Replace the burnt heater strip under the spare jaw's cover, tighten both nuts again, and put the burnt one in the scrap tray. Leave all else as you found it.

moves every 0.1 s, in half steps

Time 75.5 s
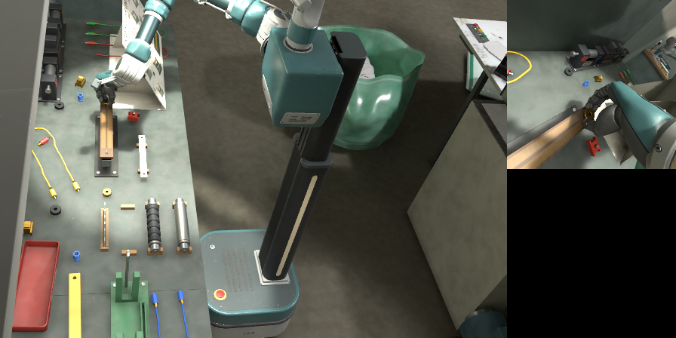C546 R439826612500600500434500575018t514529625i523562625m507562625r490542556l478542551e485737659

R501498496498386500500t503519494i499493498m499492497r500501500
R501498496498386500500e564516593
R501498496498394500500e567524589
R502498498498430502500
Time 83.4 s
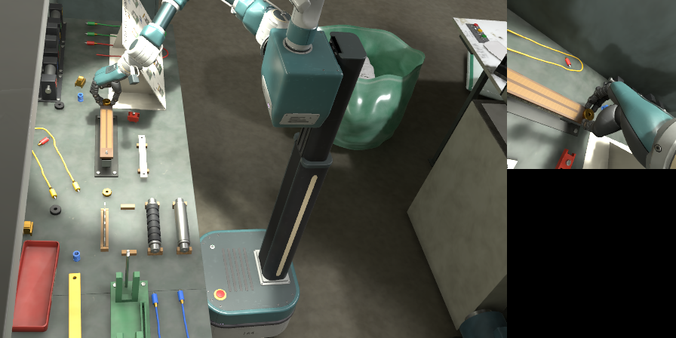C546 R439825612500600500400500495021t516527625i524563625m505563626r490543556l478542551e499740680

R502496498500548500500t500499499i500503500m500503499
R502496498500578500500t500496499i500506500m500506500r500499501l500499501
R502498498500600500500t499495499i500506500m500506500r500497503
R502500498500612500500t499497500r500498506l501498505e445516424
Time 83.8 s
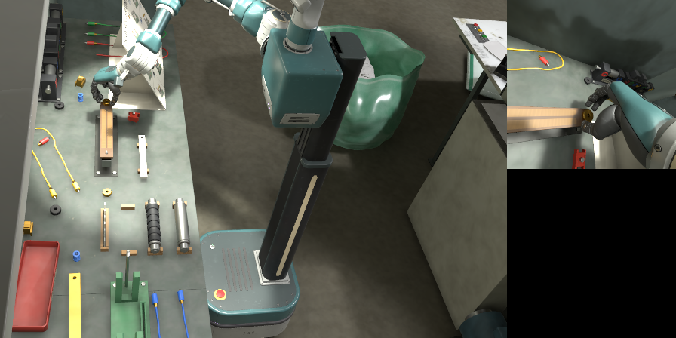C546 R439825612500600499409500542031t516523624i524569625m505569625r490541557l478541552e492742672

R502500498502614500500m501502500l501499504
R502498500502614500500t500501500r500500503
R504500499502616500500t500501500r500500502l500499504
R504502501500616500500r500500502l500499504e471524434
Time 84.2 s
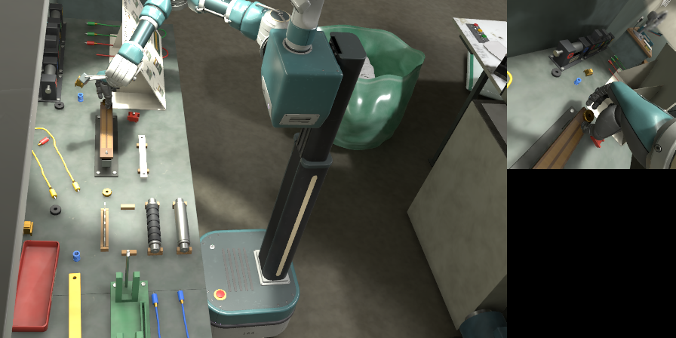C546 R439825612500600499466500594033t515522624i524570626m506571625r490540562l479540556e484747657

R504502499500614500500r500500502e476506437
R504498499502612500500r500500502e478496439
R504498499502612500500r500500502e484494448
R504498499500614500500r500500502e488506461
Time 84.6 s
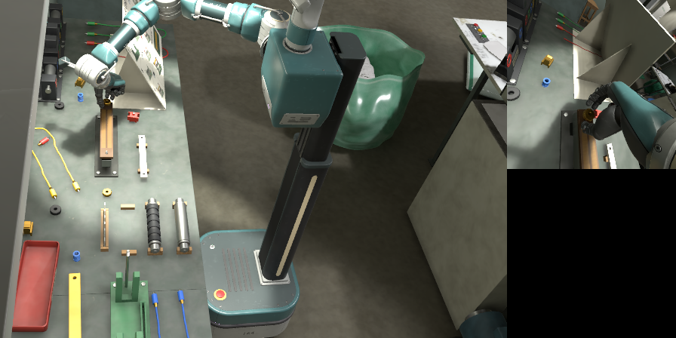C546 R439825613500600500535500594033t515523624i524570626m506571625r490540565l478539559e479747645

R502498500500614502500
R504500499500614500500
R506500499500612500500
R506500499500612502500
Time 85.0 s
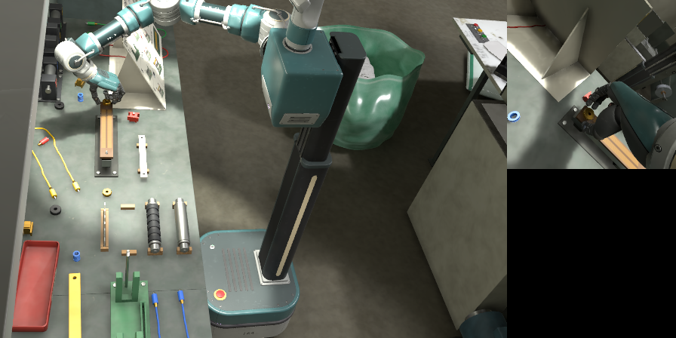C546 R439825613500600500592500540033t515523624i524570626m506571625r490540566l478539559e479751644

R504502499500612502500
R504502501500614502500e522512561
R504502499500606500500
R506500497500568500500
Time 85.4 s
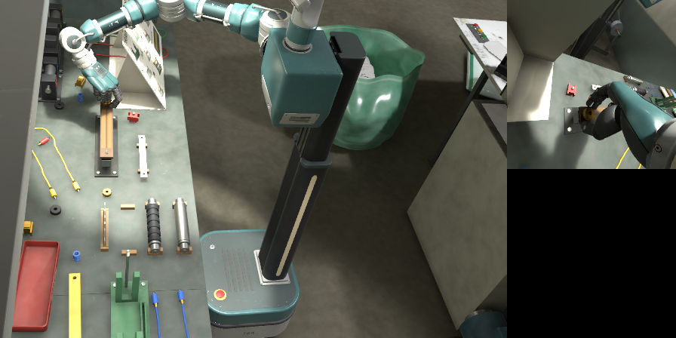C546 R439826613500600500589500455033t515523624i524570626m506571625r490540566l478539559e484754656

R506500497500528500500
hold
hold
hold
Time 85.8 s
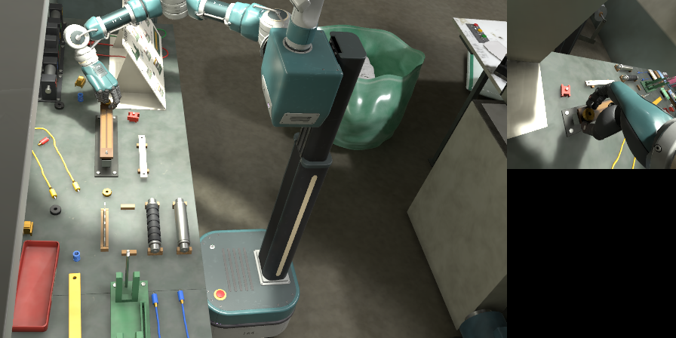C546 R440826612500600500583500444033t515523624i524570626m506571625r490540566l478539559e485754659

R502498500t500505500i500494500m500495500
hold
Rt500505500i500494500m500495500
Rt500504500i500494500m500495500
